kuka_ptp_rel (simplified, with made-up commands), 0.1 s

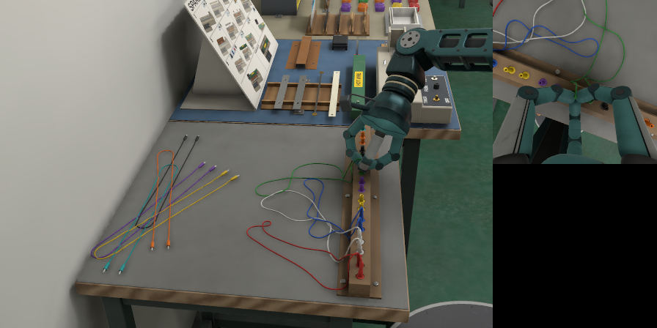R joints 33 -17 94 54 -88 51, 321 2 39, 36 13 -92, -12 -97 -19, 1, tips 0 -9 135, 9 5 135, -6 3 135. Torso joints 833. Base. Camera 349 978 677, 16 -83 -54, -99 -16 -6

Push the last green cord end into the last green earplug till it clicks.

PTP_REL {A1 0.08, A2 -0.19, A3 0.51, A4 -0.01, A5 -0.24, A6 0.18}
GRIP(0.0)
SET_thumb({thumb_x 0.0, thumb_y -5.0, thumb_z 3.0})
SET_index({index_x 6.5, index_y 3.5, index_z 5.5})
SET_middle({middle_x -6.0, middle_y 3.0, middle_z 5.0})
